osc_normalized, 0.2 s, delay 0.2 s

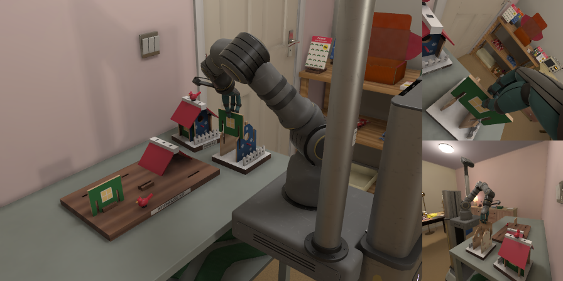R 449 -155 188, 2 2 -100, 5 -100 -2, 1, tips 13 33 105, 18 47 105, 3 46 103. Base. Camera -310 777 688, 60 -66 -45, -75 -66 -3

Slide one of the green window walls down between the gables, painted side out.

[0.003, 0.002, -0.071, 0.000, 0.000, 0.000, 1.00, 0.000, 0.000, 0.000, 0.000, 0.000, 0.000, 0.000, 0.000, 0.000, 0.000, 0.000, 0.000]
